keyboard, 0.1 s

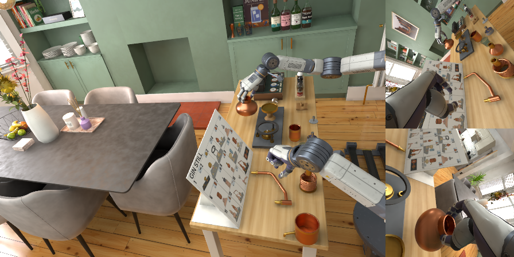R 134 725 1203, -28 93 26, -84 -10 -53, 47, tips 15 16 124, 24 77 125, 6 78 125, -10 41 57, -21 41 52. L 154 687 635, -33 94 10, 10 14 -99, 14, tips 15 -26 124, 16 -67 126, 6 -44 74, -10 -40 66, -21 -39 59. Base. Camera 899, -13 58 81, 98 21 0

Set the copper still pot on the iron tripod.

R> d9 r3 s21 q1 x15 thumb -1 0 0 L> x1
